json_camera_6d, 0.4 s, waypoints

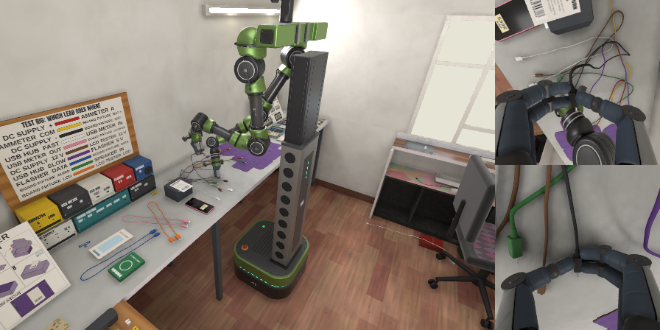R -195 84 1753, 3 83 55, -25 -53 81, 6, tips 0 -12 126, 12 12 129, -12 11 130. L -301 -70 1587, -2 86 51, -59 -42 69, 5, tips 0 6 127, 12 -17 129, -12 -15 131. Base. Camera 1757, 2 -86 -50
{"right": {"position": [-0.195, 0.084, 1.753], "rotation": [-0.967, 0.166, -0.192, -0.252, -0.526, 0.812], "gripper": 0.006, "thumb": [0.000, -0.012, 0.126], "index": [0.012, 0.012, 0.129], "middle": [-0.012, 0.011, 0.130]}, "left": {"position": [-0.301, -0.070, 1.587], "rotation": [-0.810, 0.282, -0.514, -0.586, -0.420, 0.693], "gripper": 0.005, "thumb": [0.000, 0.006, 0.127], "index": [0.012, -0.017, 0.129], "middle": [-0.012, -0.015, 0.131]}, "base": [0.000, 0.000, 0.000]}

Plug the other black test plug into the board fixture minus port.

{"right": {"position": [-0.193, 0.087, 1.757], "rotation": [-0.967, 0.171, -0.189, -0.252, -0.528, 0.811], "gripper": 0.000, "thumb": [0.000, -0.008, 0.125], "index": [0.012, 0.008, 0.128], "middle": [-0.012, 0.006, 0.128]}, "left": {"position": [-0.298, -0.070, 1.579], "rotation": [-0.897, 0.241, -0.371, -0.442, -0.455, 0.773], "gripper": 0.000, "thumb": [0.000, 0.001, 0.124], "index": [0.012, -0.015, 0.129], "middle": [-0.012, -0.009, 0.128]}, "base": [0.000, 0.000, 0.000]}
